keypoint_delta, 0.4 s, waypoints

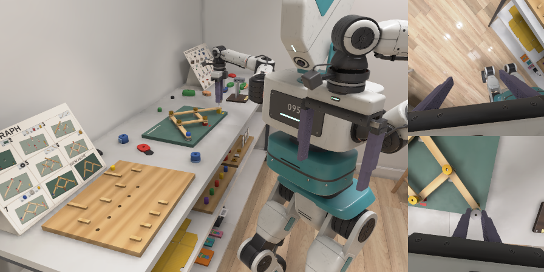R 75 564 1663, 0 100 0, 40 0 92, 29. L 251 335 547, 0 100 0, -57 0 82, 128. Base. Camera 1442, -1 43 90, 100 2 0

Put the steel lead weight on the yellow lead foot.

R498509501511500526488500474 L500500500
